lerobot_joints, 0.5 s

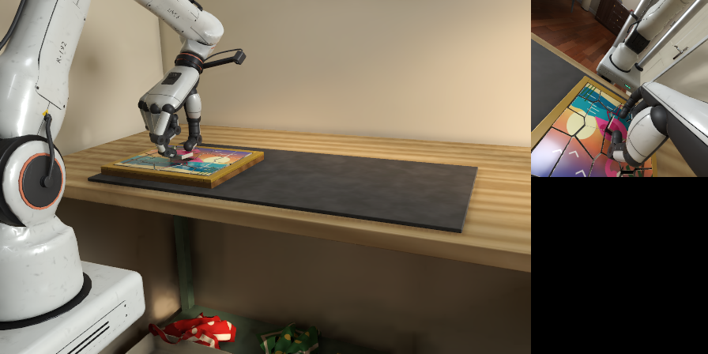R joints -3 27 85 -40 130 143, 517 28 39, 0 0 -100, -99 13 0, 19, tips 24 39 155, 24 94 157, 9 64 89, -14 60 80, -31 60 73. Torso joints 358. Camera -385 -569 309, 88 38 -29, 39 -92 -3
{"j1.pos": -3.0, "j2.pos": 27.5, "j3.pos": 85.4, "j4.pos": -40.5, "j5.pos": 130.0, "j6.pos": 142.8, "grip.pos": 14, "thumb_x.pos": 24.3, "thumb_y.pos": 39.0, "thumb_z.pos": 154.5, "index_x.pos": 24.1, "index_y.pos": 93.7, "index_z.pos": 156.7, "middle_x.pos": 8.9, "middle_y.pos": 64.1, "middle_z.pos": 88.8, "ring_x.pos": -14.1, "ring_y.pos": 60.2, "ring_z.pos": 79.6, "little_x.pos": -31.2, "little_y.pos": 60.0, "little_z.pos": 72.6, "t1.pos": 358.4}

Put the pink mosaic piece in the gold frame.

{"j1.pos": -2.6, "j2.pos": 28.1, "j3.pos": 86.1, "j4.pos": -38.7, "j5.pos": 127.9, "j6.pos": 143.3, "grip.pos": 2, "thumb_x.pos": 24.8, "thumb_y.pos": 46.7, "thumb_z.pos": 152.0, "index_x.pos": 25.2, "index_y.pos": 86.4, "index_z.pos": 153.5, "middle_x.pos": 8.9, "middle_y.pos": 64.2, "middle_z.pos": 88.7, "ring_x.pos": -14.2, "ring_y.pos": 60.6, "ring_z.pos": 79.2, "little_x.pos": -30.6, "little_y.pos": 59.9, "little_z.pos": 72.6, "t1.pos": 358.4}
